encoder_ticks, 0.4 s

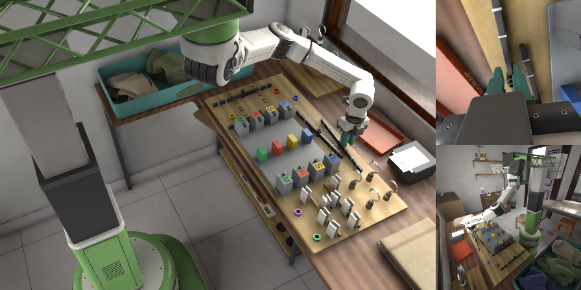R joints -33 71 108 72 -76 -68 51, 831 -71 65, -1 0 -100, -100 9 1, 18. Torso joints 556. Base. Camera -27 -802 1223, 28 60 -75, 90 -44 -2
1668,2851,3278,2869,1182,1277,2624,18,556,0,0,2048

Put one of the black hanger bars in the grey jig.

1680,2816,3282,2823,1201,1301,2643,18,557,0,0,2048
